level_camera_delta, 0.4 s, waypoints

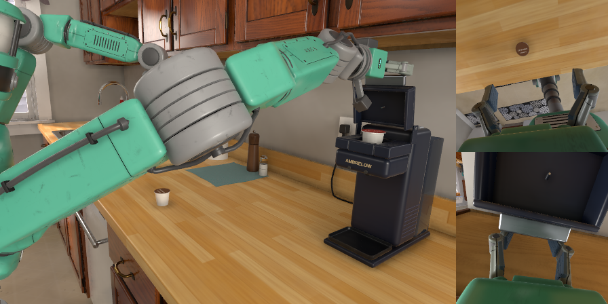R 357 -24 719, 82 8 57, -57 0 82, 61. L -207 166 914, 0 100 0, 57 0 -82, 116. Base. Camera 398, 0 23 97, 100 -2 0

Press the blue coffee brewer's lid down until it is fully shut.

R475518481489500515499 L500500500 B500500500
